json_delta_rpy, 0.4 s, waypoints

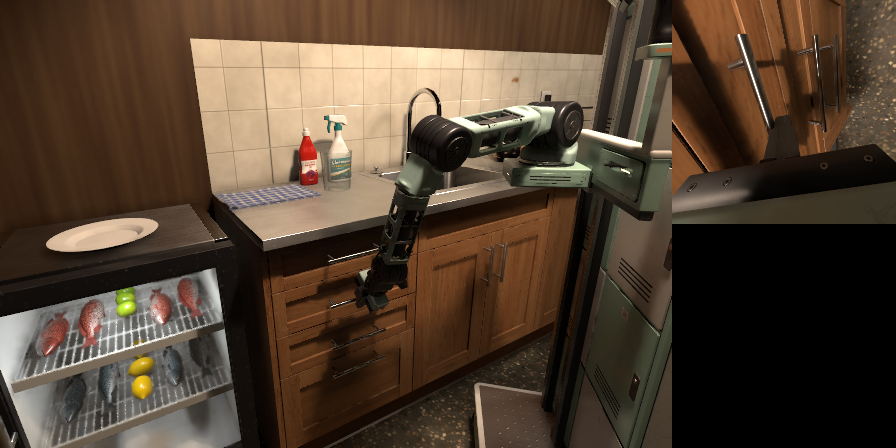R 701 36 24, 45 -45 -77, -54 54 -64, 0. Camera 478 1005 617, 27 -91 -32, -96 -28 -3

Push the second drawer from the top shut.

{"arm": {"position": {"x": -33.8, "y": 34.2, "z": 4.4}, "rotation": {"roll": -0.2, "pitch": -0.1, "yaw": 0.0}, "grip": 0.36}}
